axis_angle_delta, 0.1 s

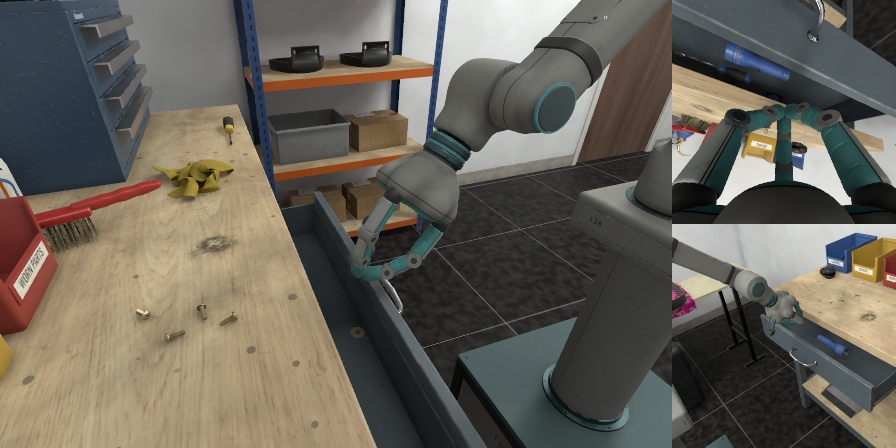R 657 -12 174, 61 6 -79, 4 99 11, 0, tips 0 -9 178, 8 6 179, -8 5 180. Camera 824 381 511, -25 -81 -53, -95 31 -2

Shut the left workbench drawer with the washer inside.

position: -3.0 -0.9 0.0; rotation: -0.40 -0.85 0.35 9.2; thumb: 0.0 0.3 -0.1; index: -0.4 -0.1 -0.2; middle: 0.5 -0.3 -0.3
